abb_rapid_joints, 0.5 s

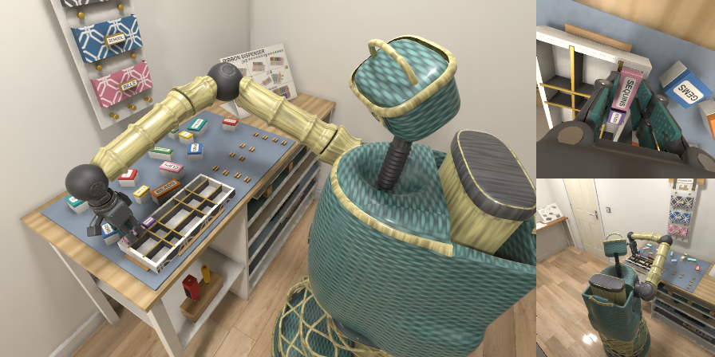R joints 114 7 71 86 116 89 -3, 709 146 71, -6 -19 -98, 97 -26 -1, 27. Torso joints 438. Base. Camera 195 574 768, 18 -73 -66, -96 -27 3
MoveAbsJ [114.4,6.9,71.0,86.4,115.8,88.6,-2.5], vmax, fine, tool0;
g_MoveTo 27.4;
Set_torso [437.7];
Set_base [0.0,0.0,0.0];

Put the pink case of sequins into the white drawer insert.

g_MoveTo 42.4;
